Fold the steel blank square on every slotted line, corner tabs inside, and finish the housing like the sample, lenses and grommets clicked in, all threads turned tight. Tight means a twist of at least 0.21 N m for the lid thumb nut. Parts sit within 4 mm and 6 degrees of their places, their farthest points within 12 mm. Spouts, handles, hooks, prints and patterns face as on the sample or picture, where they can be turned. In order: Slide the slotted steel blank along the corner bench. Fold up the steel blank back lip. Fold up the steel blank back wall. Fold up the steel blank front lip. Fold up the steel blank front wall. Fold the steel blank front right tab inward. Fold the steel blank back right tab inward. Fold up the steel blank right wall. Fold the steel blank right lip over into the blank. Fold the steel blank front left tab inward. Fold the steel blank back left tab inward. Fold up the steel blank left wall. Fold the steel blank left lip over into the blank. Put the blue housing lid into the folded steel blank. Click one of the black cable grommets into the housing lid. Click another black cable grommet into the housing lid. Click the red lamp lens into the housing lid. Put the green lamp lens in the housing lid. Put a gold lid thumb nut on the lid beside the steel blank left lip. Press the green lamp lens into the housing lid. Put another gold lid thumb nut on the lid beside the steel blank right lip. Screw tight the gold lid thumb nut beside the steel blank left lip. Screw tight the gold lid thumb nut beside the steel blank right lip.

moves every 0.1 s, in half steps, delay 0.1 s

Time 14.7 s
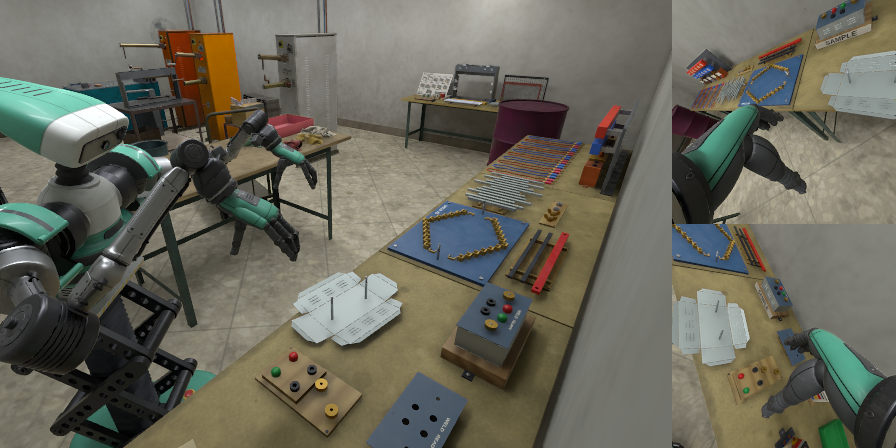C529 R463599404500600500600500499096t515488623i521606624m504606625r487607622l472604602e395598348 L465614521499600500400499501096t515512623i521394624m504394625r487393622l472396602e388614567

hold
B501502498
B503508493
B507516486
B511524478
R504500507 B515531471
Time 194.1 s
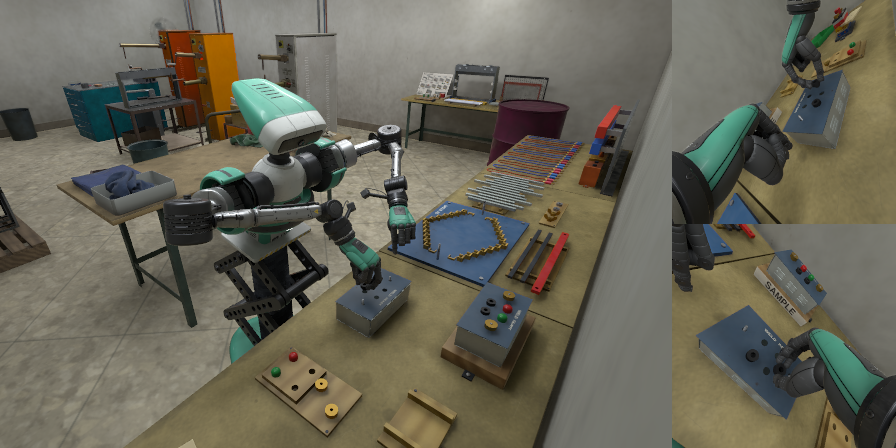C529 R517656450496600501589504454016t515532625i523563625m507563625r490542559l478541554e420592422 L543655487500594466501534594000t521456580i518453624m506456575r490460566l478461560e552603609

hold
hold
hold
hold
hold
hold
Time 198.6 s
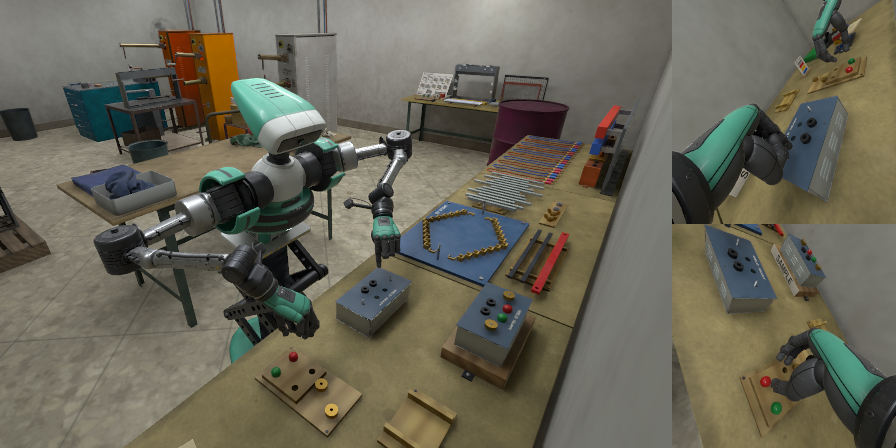C529 R473659406497600500600503499029t515525625i524568625m507569625r490540566l479539559e373616433 L527654467499592461501539592000t521456580i518453624m506456575r490460566l478461560e558602589

R496550495 L449504433
R500526500 L467520457
L485526482497500500500
L495516494
L500504500
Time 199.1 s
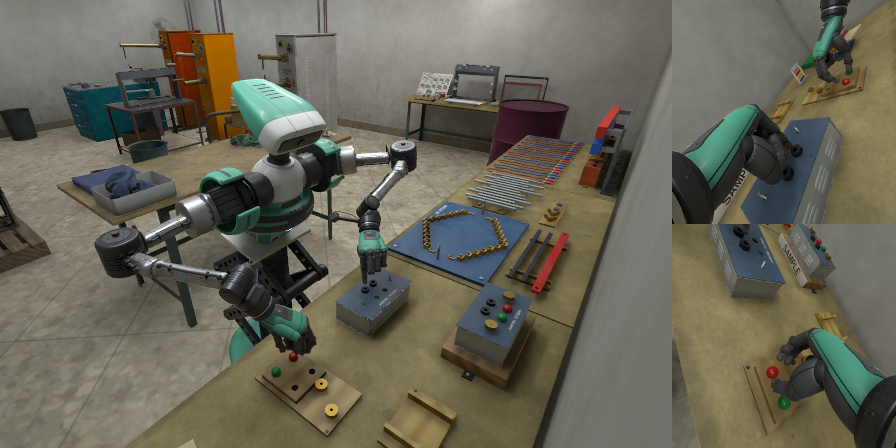C529 R472667405496600500600504501029t515525625i524568625m507569625r490540566l479539559e373618433 L517657454499591458501542591000t521456580i518453624m506456575r490460566l478461560e560607570

hold
hold
hold
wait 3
R500514500 L501510502
R500528500 L501518502
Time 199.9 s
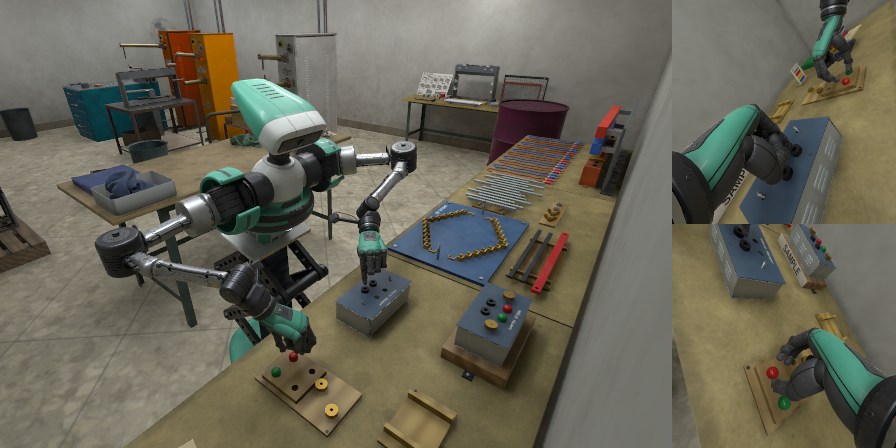C529 R472667405496600500600504501029t515525625i524568625m507569625r490540566l479539559e373618433 L517657454500591458501542591000t521456580i518453624m506456575r490460566l478461560e560608570

R500534500 L501522502
R500530500t500505499i500498500m500498500 L500518500
R500518500t500507499i500495500m500495500 L500516500
R497510500 L500522500
Rt500501500i500496500m500495500 L500528500i500499500
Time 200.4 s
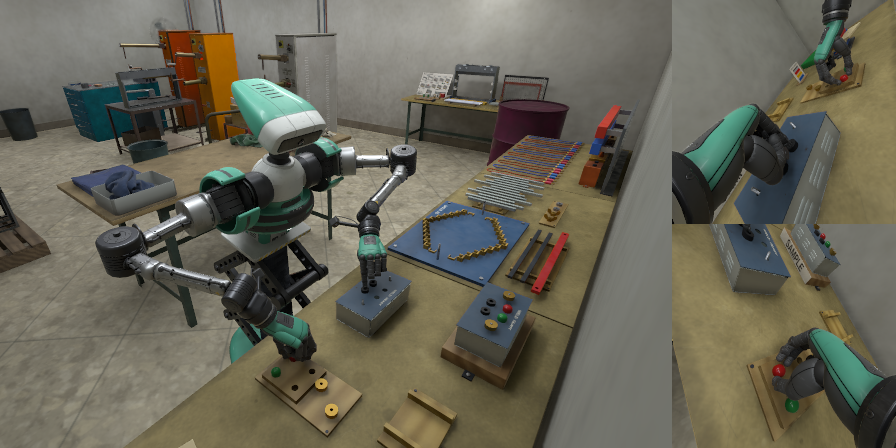C529 R472673405497600500600503501022t515529624i524566625m507565625r490540566l479539559e373618433 L517661455500590457501543590000t521456580i517452624m506456575r490460566l478461560e560611570

Rt500498500i500495500m500495500 L500532497
Ri500495500 L500532497i499498501
Rt500501500i500499500m499500500 L500528497i500499500
Rt501507499i499499499m499499499r500500499l500500499 L502506496
Ri499498499m500498499r500500497l500500497 L502482496e499470498
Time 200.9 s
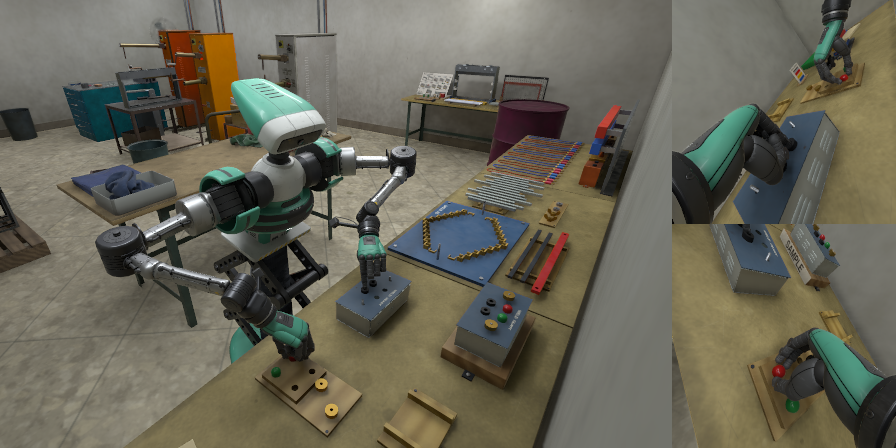C529 R472673405497600500600503501020t515528624i524564626m506562625r490540566l479539559e373618433 L517661455500590456501544590000t521456580i517451625m506456575r490460566l478461560e560613571

L508462504
Rt500505499r500500497l500500497 L517450520503500500500i499499500
Rr500500497 L535468549504498499500i500499500
R496506498l500501498 L553488570506500501500
R497498500 L564500580506500501500i500499500e487478600
